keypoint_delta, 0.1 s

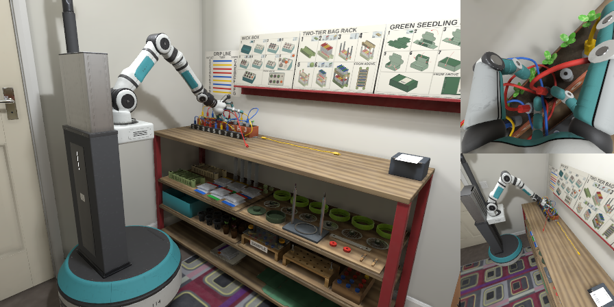R 11 279 1925, 71 54 45, -46 84 -29, 51, tips 0 -32 133, 113 -36 129, 19 26 133, -20 31 134, -113 -36 130. Base. Camera 1173, 1 27 96, 100 -2 0

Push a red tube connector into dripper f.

R500500500498504498502496501t500500500i500500500m499499500r502494498l500500499 B500500500
